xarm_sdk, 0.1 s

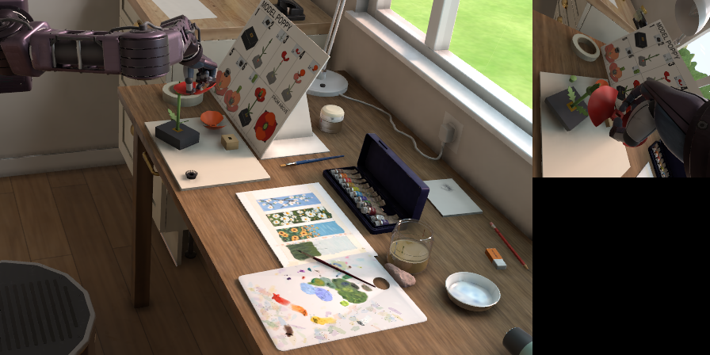R 492 -95 163, 6 -8 -99, 74 67 0, 6, tips 15 25 91, 15 50 92, 5 38 54, -9 35 48, -18 34 44. Base. Camera -87 -1754 992, 37 78 -51, 92 -37 10
arm.set_servo_cartesian([492.3, -95.2, 162.5, -179.8, 5.8, 131.9])
arm.set_gripper_position(66)
arm.move_thumb(15.1, 25.1, 90.7)
arm.move_index(15.2, 50.2, 91.8)
arm.move_middle(5.4, 37.7, 54.1)
arm.move_ring(-8.6, 35.4, 48.3)
arm.move_little(-18.1, 34.3, 43.9)
base.move(0.0, 0.0, 0.0)

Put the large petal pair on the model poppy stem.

arm.set_servo_cartesian([477.5, -62.6, 176.2, -180.3, 5.8, 121.9])
arm.set_gripper_position(0)
arm.move_thumb(15.6, 30.2, 88.6)
arm.move_index(16.0, 45.5, 89.6)
arm.move_middle(5.4, 37.2, 54.4)
arm.move_ring(-8.7, 35.6, 48.0)
arm.move_little(-17.9, 34.3, 43.9)
